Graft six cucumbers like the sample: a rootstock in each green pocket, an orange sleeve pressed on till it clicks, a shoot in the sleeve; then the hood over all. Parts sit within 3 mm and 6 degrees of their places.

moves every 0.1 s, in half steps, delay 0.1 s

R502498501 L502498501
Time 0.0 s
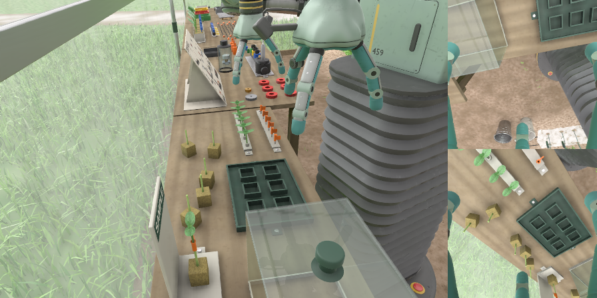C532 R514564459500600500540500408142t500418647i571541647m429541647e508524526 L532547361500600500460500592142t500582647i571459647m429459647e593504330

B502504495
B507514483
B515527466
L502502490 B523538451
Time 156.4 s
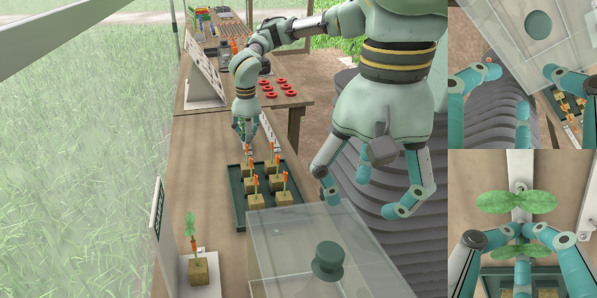C532 R509622465500600500589500455002t500490647i507504647m493504647e538554528 L535561324500600500400500492054t500535647i530482647m469483647e586506275

Ri497498498
Rt500504498
Rm504496497
hold
R502496502
R502484502
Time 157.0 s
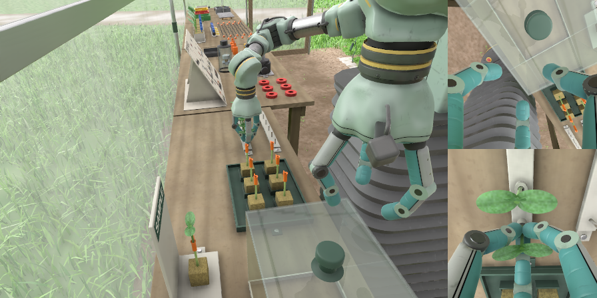C532 R509622465500600500589500455000t500491647i508504647m494504647e538554528 L535561324500600500400500492054t500535647i530482647m469483647e586506275

R502468500
R502446498500494500500
R502432494500484500500
R500424480500472500500
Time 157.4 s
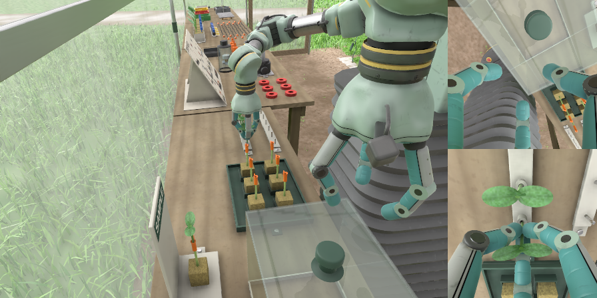C532 R509617464500600500590500456000t500491647i508504647m494504647e537552529 L535561324500600500400500492054t500535647i530482647m469483647e586506275

R501428460500462500500
R501438440500458500500
R502450428500456500500
R503460422500456500500
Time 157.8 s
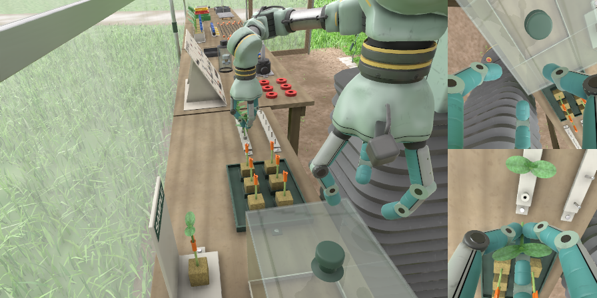C532 R509604458500600500597500476000t500491647i508504647m494504647e532544525 L535560324500600500400500492054t500535647i530482647m469483647e586506275

R503468420500456500500
R503470418500456500500
R503472416500456500500
R501472416500456500500
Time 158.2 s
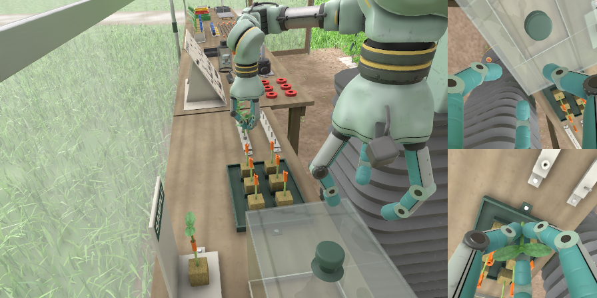C532 R509598443500600500600500504000t500491647i508504647m494504647e523540512 L535561324500600500400500492054t500535647i530482647m469483647e586506275

R501474418500456500500
R501474418500456500500
R503474418498456500500
R503472418498456500500
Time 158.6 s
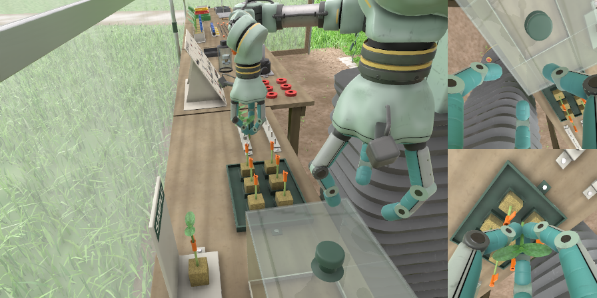C532 R509594427500600501595500532000t500491647i508504647m494504647e516535497 L535561324500600500400500492054t500535647i530482647m469483647e586506275

R503472418498456502500
R501472418500456502500
R501474418500456502500
R501476418500456500500
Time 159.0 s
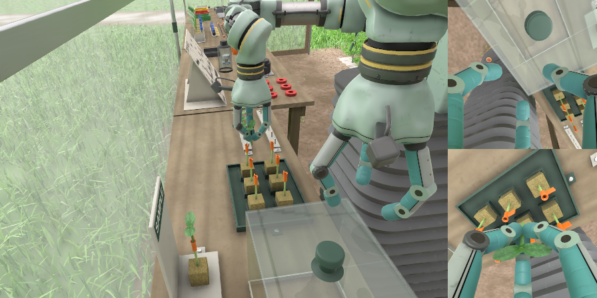C532 R509590414500600500584500555000t500491647i508504647m494504647e512530482 L535561324500600500400500492054t500535647i530482647m469483647e586506275

R503480418498456500500
R503496420498456500500
R502512428498458500500
R502530452500464500500
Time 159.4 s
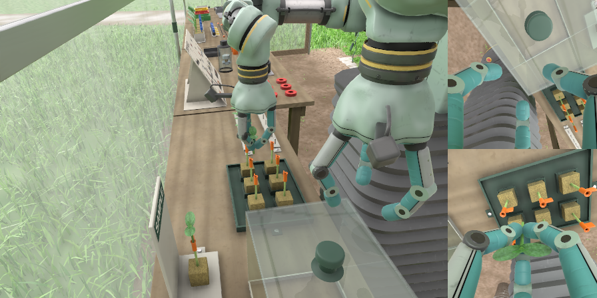C532 R509586396500600500562500578000t500491647i508504647m494504647e511525466 L535561324500600500400500492054t500535647i530482647m469483647e586505275

R502536476500474500500e500526472
R502528496500484502500e499528488
R502512502e499518494
Re500504498 Le496498500
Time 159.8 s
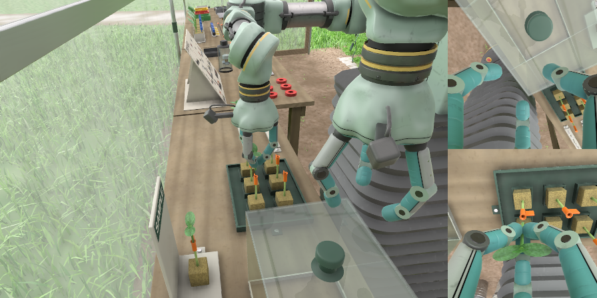C532 R509591389500600501547499588000t500491647i508504647m494504647e511529459 L535561324500600500400500492054t500535647i530482647m469483647e586506275

hold
hold
hold
hold
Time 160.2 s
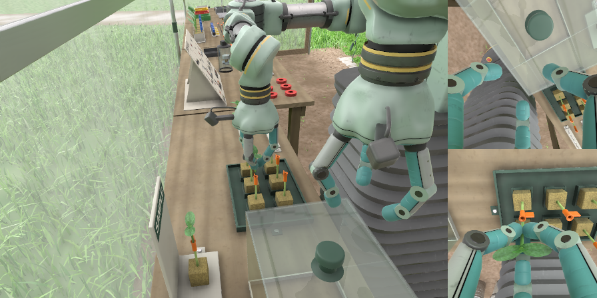C532 R509593389500600500545500589000t500491647i508504647m494504647e511530460 L536561324500600500400500492054t500535647i530482647m469483647e586506275

hold
R502506504496510498500
R502514504494518496500
R502520504494518496500
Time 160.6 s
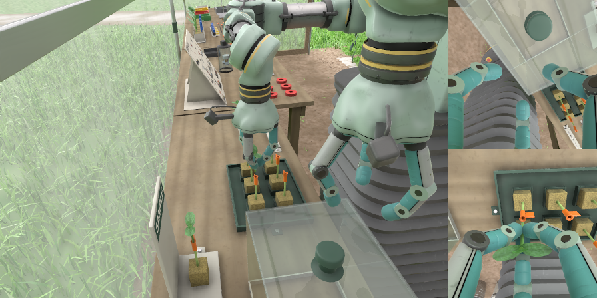C532 R509592389500600500546500589000t500491647i508504647m494504647e511530460 L535561324500600500400500492054t500535647i530482647m469483647e586505275

R502520504
R504518502498502500500
R504514502
R502512502
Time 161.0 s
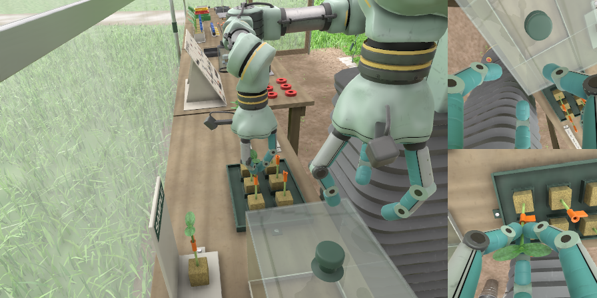C532 R509597389502600497554501584000t500491647i508504647m494504647e511534462 L535561324500600500400500492054t500535647i530482647m469483647e586505275

R502512502
R502510502
hold
hold
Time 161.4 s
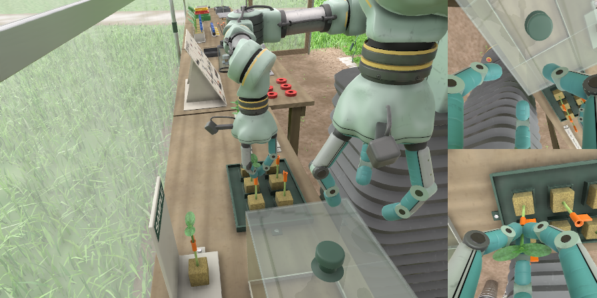C532 R509599389502600497553502585000t500491647i508504647m494504647e511536462 L535561324500600500400500492054t500535647i530482647m469483647e586506275

Rt500503498i497498498m503498498
Rt500501500i499499500m501499500
Rt500499500i501500500m499500500
Rt500498500i502501500m498501500
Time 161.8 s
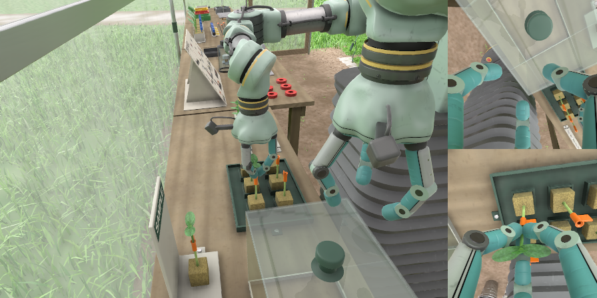C532 R509599389502600497553502585000t500491647i507504646m494504647e511536462 L535561324500600500400500492054t500535647i530482647m469483647e586505275

Rt500497500i503502500m497502500
Rt500496500i504503500m496502500
Rt500489500i510506500m489506500
Rt500482500i517510500m483509500
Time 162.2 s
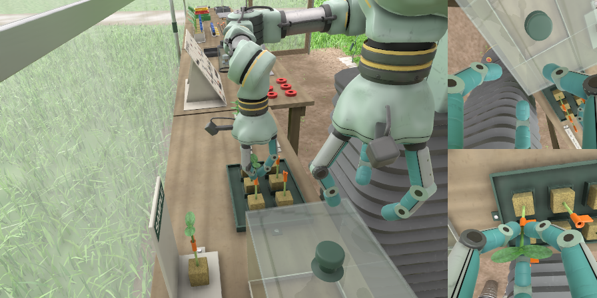C532 R509600389502600497553502585007t500488647i510506646m491506647e511536462 L535561324500600500400500492054t500535647i530482647m469483647e586505275

Rt500478499i521512500m478512500
Rt500483499i516509500
R502496502i509505500
Rm496502500
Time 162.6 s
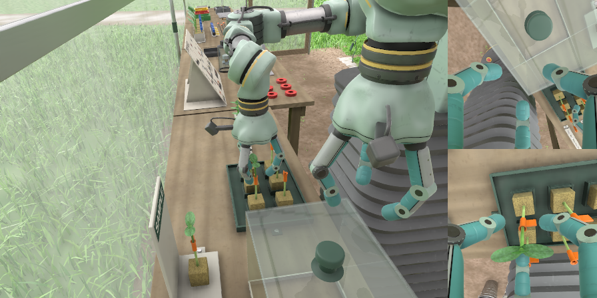C532 R509600389502600497553502585050t500466646i529517647m472516647e511536462 L535561324500600500400500492054t500535647i530482647m469483647e586505275

hold
hold
R500494502502492502500
R496492502504484502500
R494490501504478502500
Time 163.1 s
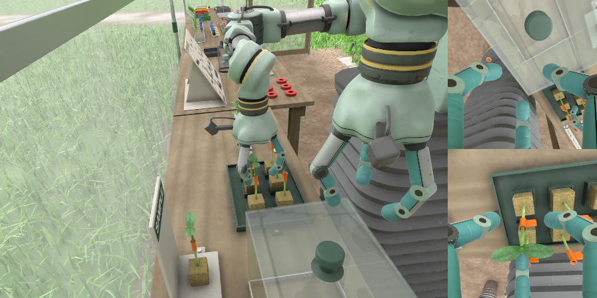C532 R509599389502600497553502585058t500463646i532518647m468518647e511536461 L535561324500600500400500492054t500535647i530482647m469483647e586505275

R494488501504478502500
R496476502502484502500
R500460502
R501440506500504500500
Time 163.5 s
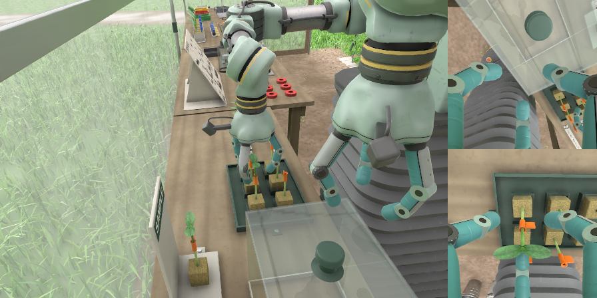C532 R507597389500600500541500591058t500463646i532518647m468518647e511532460 L535561324500600500400500492054t500535647i530482647m469483647e586505275

R503430516500512500500
R502446542500524500500
R502474566500534500500
R503502585500542500500
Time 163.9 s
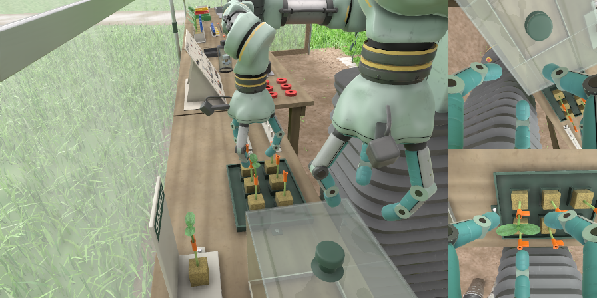C532 R507587392500600500546500589058t500463646i532518647m468518647e511525463 L535561324500600500400500492054t500535647i530482647m469483647e586505275

R503514589500542500500
R503520589500542500500
R505522587500542500500
R505522587500544500500e513534579
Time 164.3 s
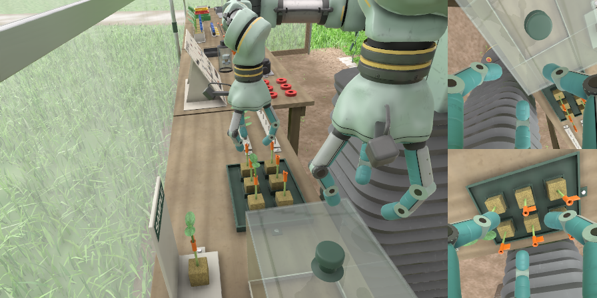C532 R507588407500600500568500573058t500463646i532518647m468518647e511527478 L535561324500600500400500492054t500535647i530482647m469483647e586505275

R505520587500544500500
R503520587500544498500
R503522587500542498500
R503522587502542500500
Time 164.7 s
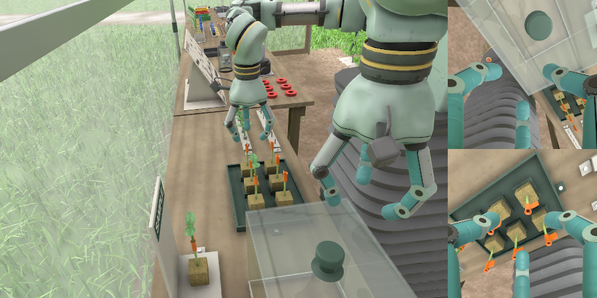C532 R508593423500600499586501551058t500463646i532518647m468518647e514533494 L535561324500600500400500492054t500535647i530482647m469483647e586505275

R503522587502542500500
R503520587502542500500
R505520587500542500500
R505520587500542500500
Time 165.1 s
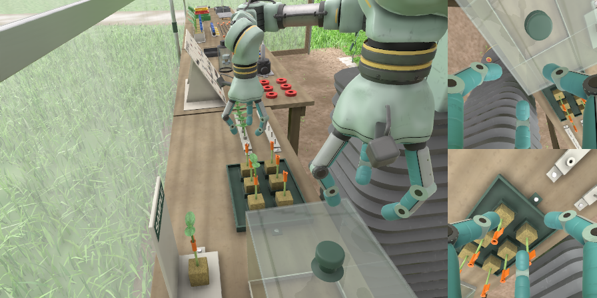C532 R508597439500600500596500526058t500463646i532518647m468518647e520537508 L535561324500600500400500492054t500535647i530482647m469483647e586506275

R503522587500542500500
R503522587500544500500
R503522587500544500500
R503520587500542500500
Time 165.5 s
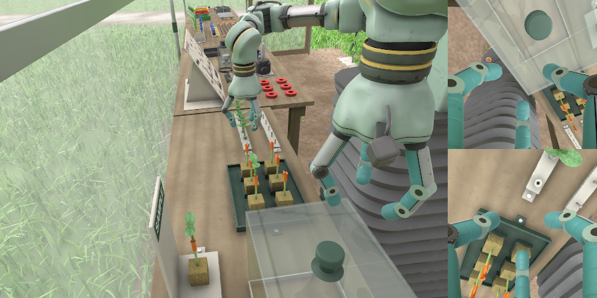C532 R508601455500600500600500499058t500463646i532518647m468518647e529541522 L535561324500600500400500492054t500535647i530482647m469483647e586506275

R503522585500542500500
R503530583500542500500
R504540573500542500500
R502558550502534500500
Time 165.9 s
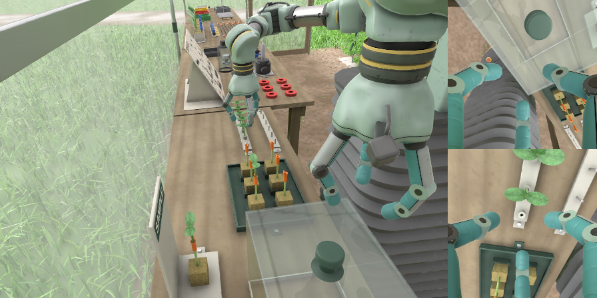C532 R508605469500600499597500475058t500463646i532518647m468518647e540543533 L535561324500600500400500492054t500535647i530482647m469483647e586506275

R502570524502524500500
R501568506500512500500
R502552498
R502530498
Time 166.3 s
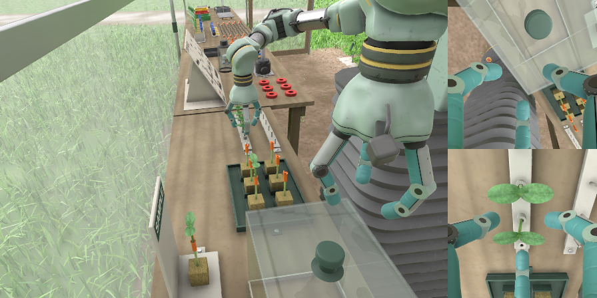C532 R508618477501600500590499456058t500463646i532518647m468518647e545550536 L535560324500600500400500492054t500535647i530482647m469483647e586506275

hold
hold
hold
hold
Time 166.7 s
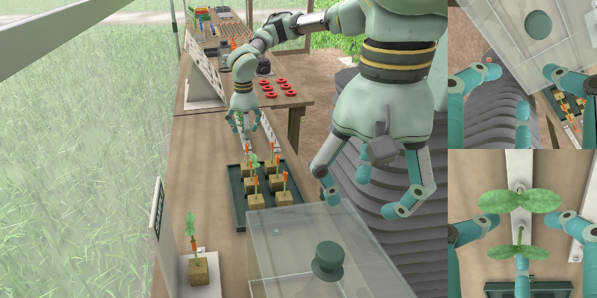C532 R508622477500600500589500455058t500463646i532518647m468518647e545552536 L535561324500600500400500492054t500535647i530482647m469483647e586506275

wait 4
R502496498
hold
hold
hold
R500498502t500503501i497498500m504498500
R498498502502500500500t500504501i496497500m505497500
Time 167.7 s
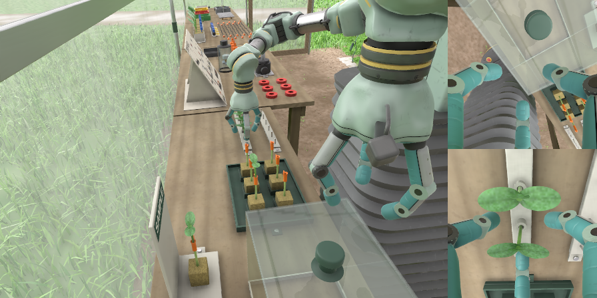C532 R508622476500600500590500455058t500463646i532518647m468518647e545552536 L535561324500600500400500492054t500535647i530482647m469483647e586506275

Rt500504500
Rt500506500i496498500m505497500
Rt500506500i496498500m505497500
Rt500505500i496498500m505497500
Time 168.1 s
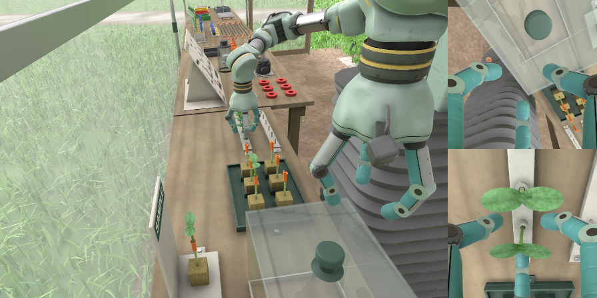C532 R508622477500600500590500455048t500467647i528516646m473516647e544552535 L535561324500600500400500492054t500535647i530482647m469483647e586506275

Rt500505500i496498500m505497500
Rt500506500i496498500m505497500
Ri496498500m505497500
Rt500505500i496498500m505497500
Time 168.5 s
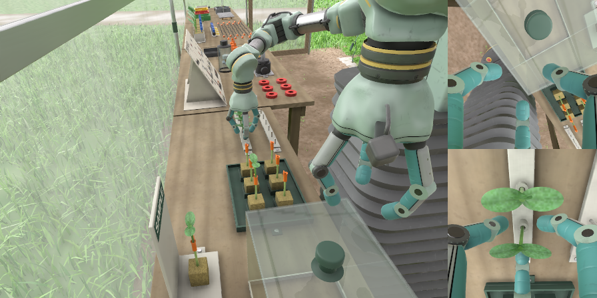C532 R508622477500600500590500455036t500474647i523514646m479512647e544552535 L535561324500600500400500492054t500535647i530482647m469483647e586506275

Rt500505500i496498500m505497500
Rt500505500i496498500m505497500
Rt500505500i496497500m505497500
Rt500505500i496497500m505497500
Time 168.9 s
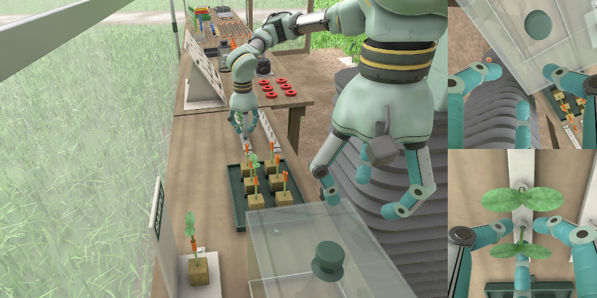C532 R508622477500600500590500455025t500480647i520512647m484510647e544552535 L535561324500600500400500492054t500535647i530482647m469483647e586506275

Rt500505500i496497500m505497500
Rt500505500i496498500m505497500
Rt500505500i496498500m505497500
Rt500505500i495498500m505497499
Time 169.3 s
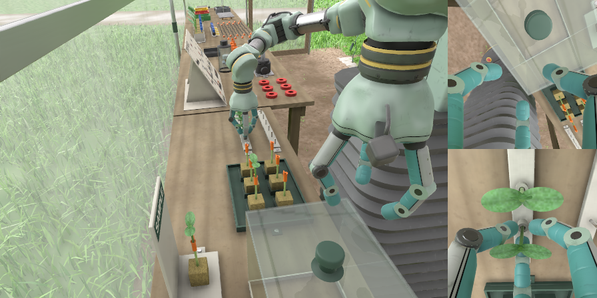C532 R508622477500600500590500455012t500487647i515508647m490506647e544552535 L535561324500600500400500492054t500535647i530482647m469483647e586506275

Rt500505500i495498500m505497499
Rt500506500i495497500
Rt500501500i495497500m501500500
Rt500503498i498498498m504498497
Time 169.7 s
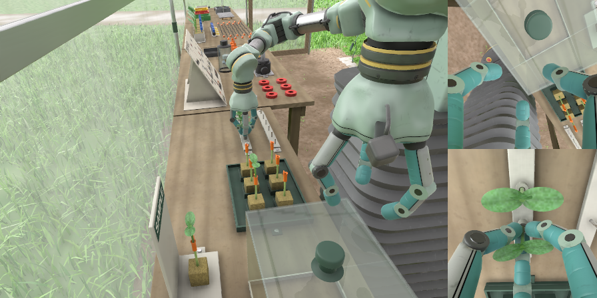C532 R508622477500600500590500455003t500492647i510506647m494504647e544552535 L535561324500600500400500492054t500535647i530482647m469483647e586506275

Rt500504497i497498497m506496496
hold
Ri498499499
Rm504497498
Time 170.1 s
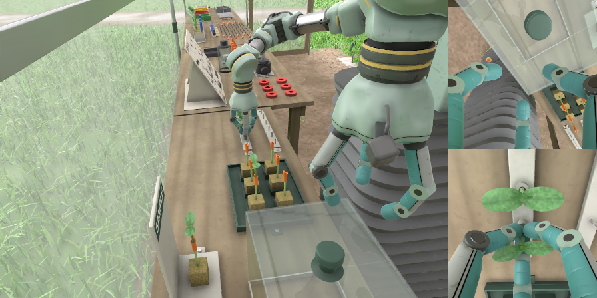C532 R507622477500600500590500455000t500492647i509505646m494504647e544552535 L535561324500600500400500492054t500535647i530482647m469483647e586506275

R502486500
R502472500
R504450496500496500500
R507436491500488500500
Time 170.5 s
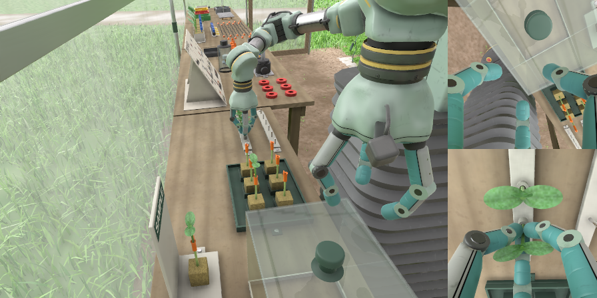C532 R507621476500600500590500455001t500492647i509505646m494503647e544551535 L535561324500600500400500492054t500535647i530482647m469483647e586506275

R509434467500474502500
R513444441500464500500
R517458419500458500500
R519468411500456498500
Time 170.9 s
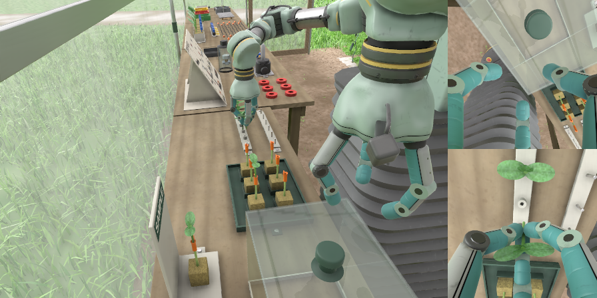C532 R509609471500600500595501468000t500492647i509505646m494503647e541545534 L536560324500600500400500492054t500535647i530482647m469483647e586506275

R522472409500456500500
R522474409500456500500
R521474411498456500500i497499498m504496497
R521474411498456500500
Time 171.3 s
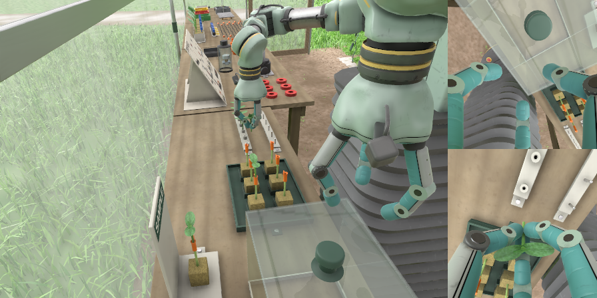C532 R512605457500600501600500492000t500492647i509505646m494503647e530543522 L535561324500600500400500492054t500535647i530482647m469483647e586505275

R521474411498456500500
R521474411500456500500
R519474411500456500500
R521474411500456500500
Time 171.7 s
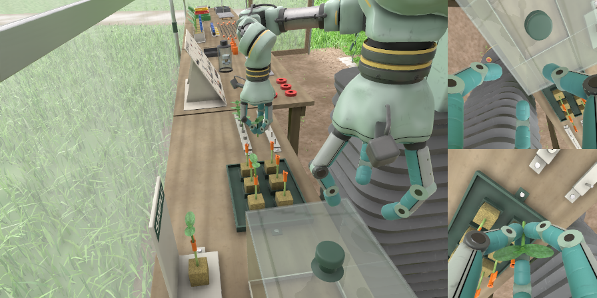C532 R516600438500600500597500524000t500492647i509506646m495503646e521541508 L535561324500600500400500492054t500535647i530482647m469483647e586506275

R521474411500456500500
R521472411498456500500
R521472411498456500500
R519472413498456500500
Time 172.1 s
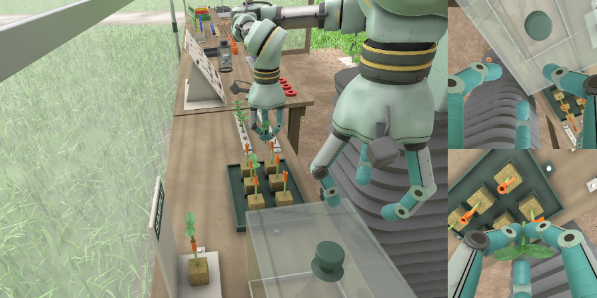C532 R519596423500600501588500547000t500492647i509506646m495503646e514536491 L535561324500600500400500492054t500535647i530482647m469483647e586505275

R521474413500456500500
R521474413500456500500
R521478411500456500500
R519484415498456500500
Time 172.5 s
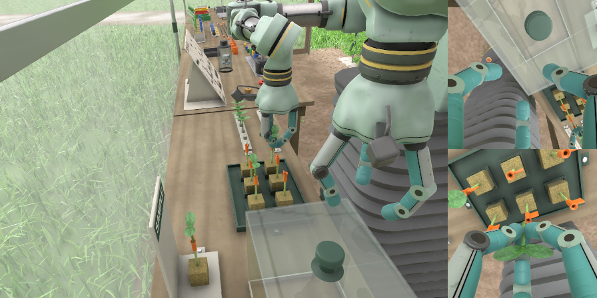C532 R522591407500600500571500570000t500492647i509506646m495503646e511531473 L535561324500600500400500492054t500535647i530482647m469483647e586505275

R515502435498462500500
R511520461498472500500
R505522486500484500500
R502512498
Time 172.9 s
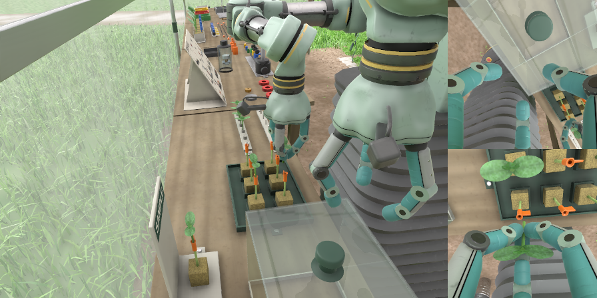C532 R526590392500600500550500586000t500492647i509506646m495503646e511529460 L535561324500600500400500492054t500535647i530482647m469483647e586505275

hold
hold
hold
hold
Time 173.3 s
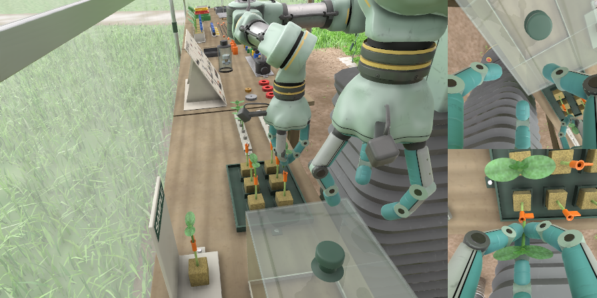C532 R526593391500600500546499589000t500492647i509506646m495503646e511530459 L535561324500600500400500492054t500535647i530482647m469483647e585505275

hold
R504498504
hold
hold
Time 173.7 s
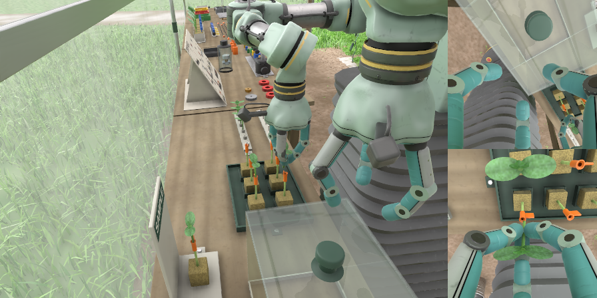C532 R526593391500600500546499589000t500492647i509506646m495503646e511530459 L535561324500600500400500492054t500535647i530482647m469483647e586505275

hold
R502504500495506494500
R502512500491510487500i498498499m504498498
R500518502491510487500
R502518502
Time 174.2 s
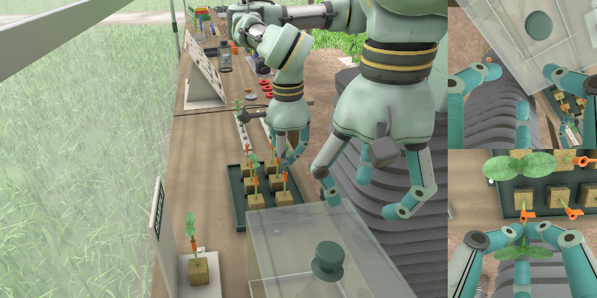C532 R526594390504600498549500587000t500492647i509506646m495503646e511533461 L536561324500600500400500492054t500535647i530482647m469483647e586505275

R502516502
R504516500
R502514500
R502512502
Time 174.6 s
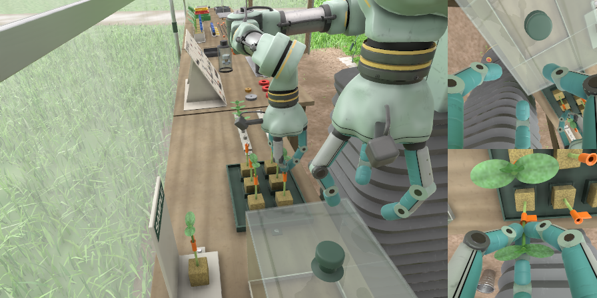C532 R526597391507600496551500586000t500493646i509505646m495503646e511537462 L535561324500600500400500492054t500535647i530482647m469483647e586505275

R502508502
hold
hold
R502498502
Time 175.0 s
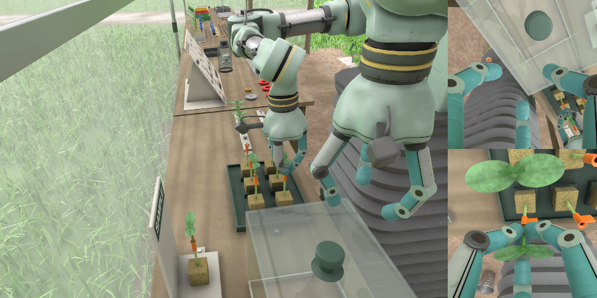C532 R526599390507600496551500586000t500493646i509505646m495503646e511538462 L535561324500600500400500492054t500535647i530482647m469483647e586505275

hold
Ri498499499m503498498
Rt500501500i499500500m501499500
Rt500499500i501500500m499500500
Rt500498500i502501500m498501500
Rt500496500i503502500m497502500
Rt500495500i504502500m496502500
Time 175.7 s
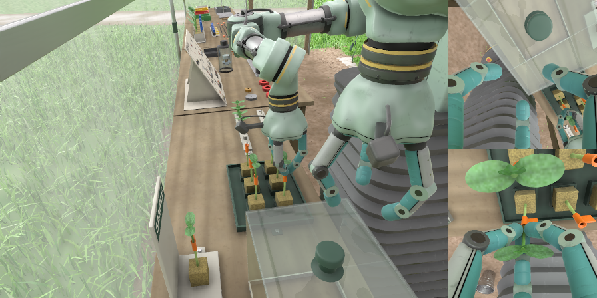C532 R526599390507600496551500586003t500491647i510506646m494504647e511538462 L535561324500600500400500492054t500535647i530482647m469483647e586505275

Rt500487500i511506500m488507500
Rt500482500i517510500m482510500
Rt500480500i520512500m478513500
Rt500483500i514508500
